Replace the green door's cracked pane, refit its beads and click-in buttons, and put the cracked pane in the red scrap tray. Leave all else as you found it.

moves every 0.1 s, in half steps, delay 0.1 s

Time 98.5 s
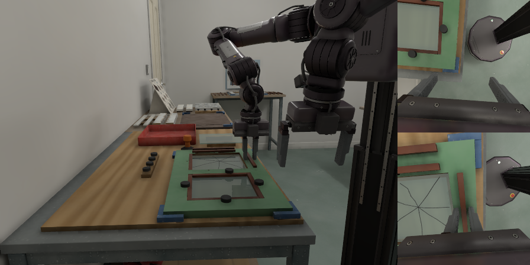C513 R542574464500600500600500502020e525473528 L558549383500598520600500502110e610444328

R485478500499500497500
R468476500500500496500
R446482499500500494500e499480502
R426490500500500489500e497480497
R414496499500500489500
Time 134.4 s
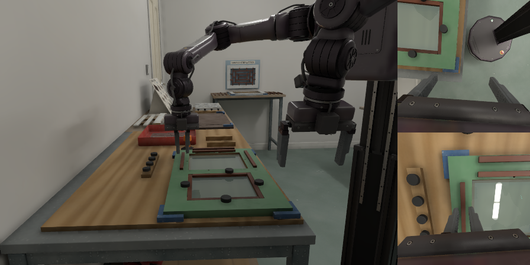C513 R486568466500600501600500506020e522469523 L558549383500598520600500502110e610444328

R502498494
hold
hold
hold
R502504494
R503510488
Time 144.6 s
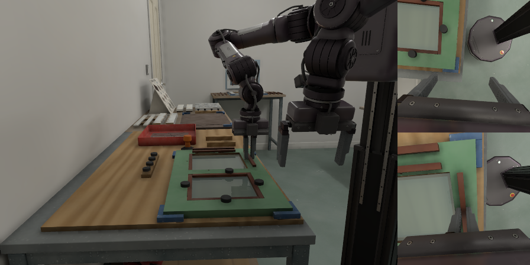C513 R541573463500600500600500502010e526475529 L558549383500598520600500502110e610444328

R458490487
R458496487
R465500490
R481500494
hold
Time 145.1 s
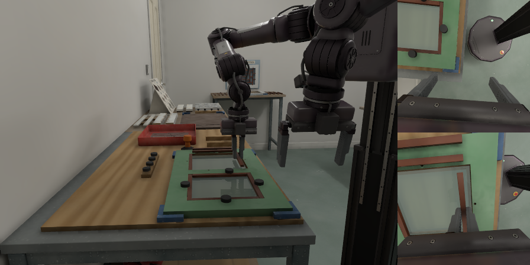C513 R532572460500600500600500502010e525474528 L558549383500598520600500502110e610444328

R502498501
hold
hold
R502502505497502501500
R502506512493500501500
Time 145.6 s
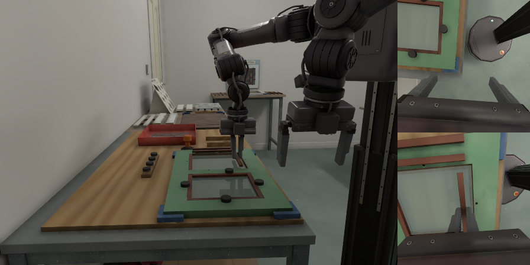C513 R531572460500600500600500502010e525474528 L558549383500598520600500502110e610444328

R504510517491500501500
R502510516494500500500
R501508509
R501508503504500500500
R503508499508500501500
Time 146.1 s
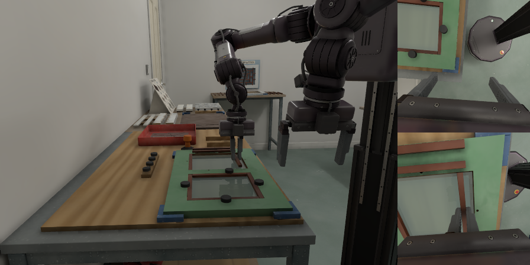C513 R531574464500600495600500502010e529474534 L558549383500598520600500502110e610444328

R503506499508500501510
hold
R504500502503500499500
hold
R502498501
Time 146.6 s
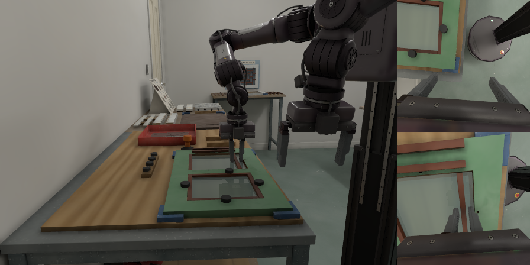C513 R531576463500600500600500502020e526475530 L558549383500598520600500502110e610444328

R501492498
R501486498
R503484499
R502484501
R494490500e496490498
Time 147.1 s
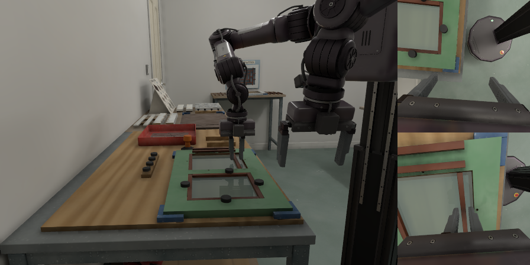C513 R531573463500600500600500502020e526474530 L558549383500598520600500502110e610444328

R486496498e495492496
R478498500e496494494
R472498499
R474500500
R483500499
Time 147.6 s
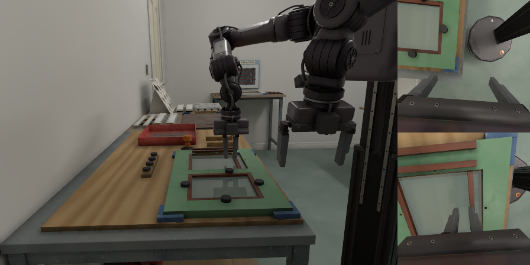C513 R525572463500600500600500502020e526472530 L558549383500598520600500502110e610444328

R494504500
R500510500
R502514501
R502512501
R508506501
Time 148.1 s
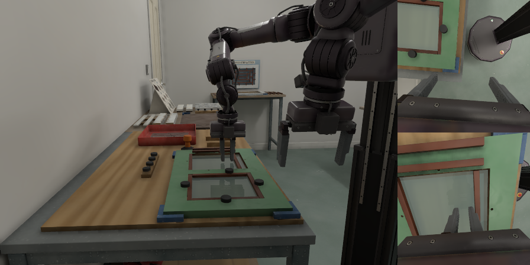C513 R523575463500600500600500502020e526473529 L558549383500598520600500502110e610444328

R517500501
R522498500
R523498501
R522500500
R517500501
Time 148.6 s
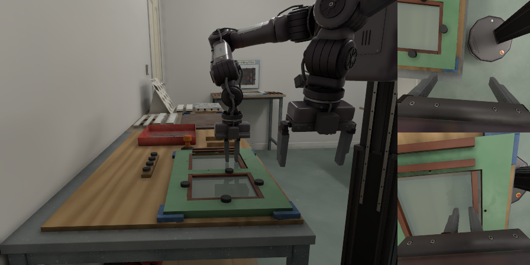C513 R527575463500600500600500502020e526474530 L558549383500598520600500502110e610444328

R511498500
R502498501
R496498500
R487496499
R481490499
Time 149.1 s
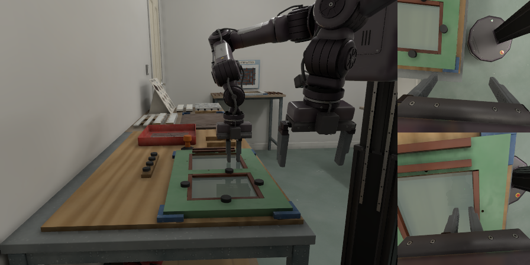C513 R528575463500600500600500502020e526474530 L558549383500598520600500502110e610444328

R480484500
R483476504500494500500
R488470508500484500500
R489472515499470502500
R489480521500458500500
